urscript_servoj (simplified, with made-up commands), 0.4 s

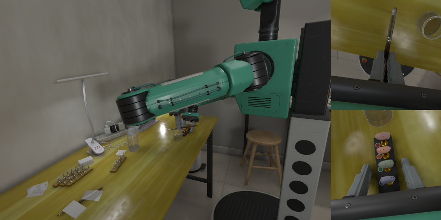R joints 48 39 -75 107 82 -49 -40, 477 -11 766, -5 70 -71, 100 7 0, 52. L joints 75 52 -86 132 81 -90 93, 403 194 881, -6 -1 -100, 24 -97 0, 7. Torso joints 601. Base. Camera -61 921 1234, 57 -77 -29, -81 -58 -7
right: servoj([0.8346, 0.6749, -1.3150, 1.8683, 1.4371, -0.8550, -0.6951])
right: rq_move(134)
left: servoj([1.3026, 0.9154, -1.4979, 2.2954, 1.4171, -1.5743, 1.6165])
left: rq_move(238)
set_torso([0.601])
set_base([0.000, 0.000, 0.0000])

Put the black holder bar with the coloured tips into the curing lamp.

right: servoj([0.8357, 0.6739, -1.3144, 1.8663, 1.4394, -0.8573, -0.6954])
right: rq_move(254)
left: rq_move(255)
set_base([0.000, 0.000, -0.0001])
